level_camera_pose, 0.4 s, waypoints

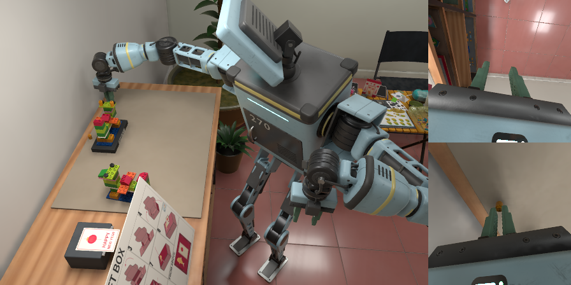R -494 924 1288, 0 100 -1, 97 0 -24, 10. L 263 760 510, 0 100 0, 98 0 -20, 40. Base. Camera 963, 1 68 73, 100 -1 0
R376731572500600499597500476010 L566690377500600500598500480040 B500500500

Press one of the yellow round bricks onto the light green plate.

R376731572500600499597499476007 L566690377500600500598500480039
